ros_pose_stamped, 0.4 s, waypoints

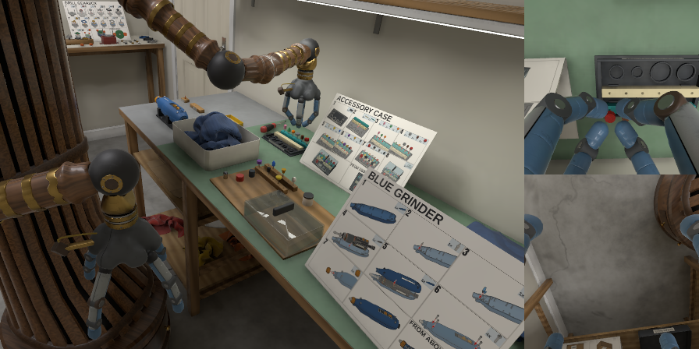R 503 -303 57, 0 0 -100, 0 100 0, 195, tips 0 -110 179, 109 0 179, 0 109 179, -109 0 179. L 619 617 130, 1 1 -100, -99 -15 -1, 21, tips 0 21 178, 20 0 177, 0 -19 177, -19 0 177. Base. Camera 903 -734 663, -26 83 -50, 94 34 7
right_pose: {position: {x: 0.5027, y: -0.3028, z: 0.0569}, orientation: {x: 0.000, y: -1.000, z: 0.000, w: 0.001}}
right_gripper: {position: 0.1954}
right_thumb: {thumb_x: 0.0000, thumb_y: -0.1096, thumb_z: 0.1789}
right_index: {index_x: 0.1094, index_y: 0.0000, index_z: 0.1790}
right_middle: {middle_x: 0.0000, middle_y: 0.1094, middle_z: 0.1790}
right_ring: {ring_x: -0.1094, ring_y: 0.0000, ring_z: 0.1790}
left_pose: {position: {x: 0.6188, y: 0.6171, z: 0.1304}, orientation: {x: -0.758, y: 0.652, z: -0.002, w: 0.006}}
left_gripper: {position: 0.0206}
left_thumb: {thumb_x: 0.0000, thumb_y: 0.0207, thumb_z: 0.1777}
left_index: {index_x: 0.0197, index_y: 0.0001, index_z: 0.1772}
left_middle: {middle_x: -0.0004, middle_y: -0.0195, middle_z: 0.1773}
left_ring: {ring_x: -0.0188, ring_y: 0.0003, ring_z: 0.1775}
base: {forward: 0.0000, left: 0.0000, turn_left: 0.000}

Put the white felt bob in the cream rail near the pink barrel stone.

right_pose: {position: {x: 0.5027, y: -0.3032, z: 0.0568}, orientation: {x: 0.000, y: -1.000, z: -0.001, w: 0.001}}
left_pose: {position: {x: 0.6150, y: 0.5305, z: 0.1439}, orientation: {x: -0.755, y: 0.655, z: 0.001, w: 0.001}}
left_gripper: {position: 0.0198}
left_thumb: {thumb_x: 0.0000, thumb_y: 0.0203, thumb_z: 0.1780}
left_index: {index_x: 0.0195, index_y: 0.0001, index_z: 0.1775}
left_middle: {middle_x: -0.0004, middle_y: -0.0188, middle_z: 0.1778}
left_ring: {ring_x: -0.0171, ring_y: 0.0003, ring_z: 0.1779}
base: {forward: 0.0000, left: -0.0001, turn_left: 0.000}
